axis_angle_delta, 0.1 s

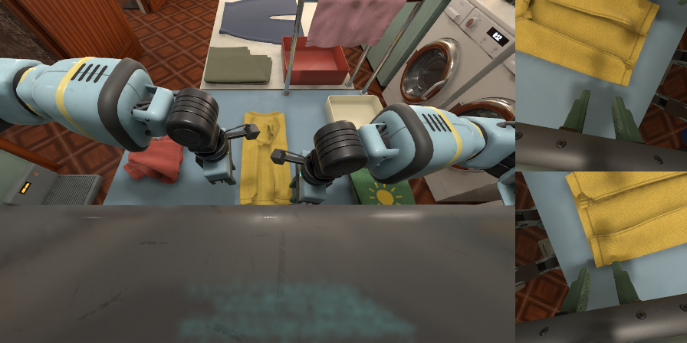R 326 -99 877, 0 17 -99, 100 -8 -1, 32. L 366 70 906, 2 -15 -99, -99 -11 0, 32. Base. Head 0 63. Camera 165 0 1318, 45 0 -89, 0 -100 0

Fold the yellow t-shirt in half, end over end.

right position: 0.0 0.3 -0.3; rotation: 0.00 -0.01 1.00 2.5
left position: -2.0 -1.9 -1.4; rotation: -0.34 0.00 -0.94 4.4
base: 0.0 0.0 0.0
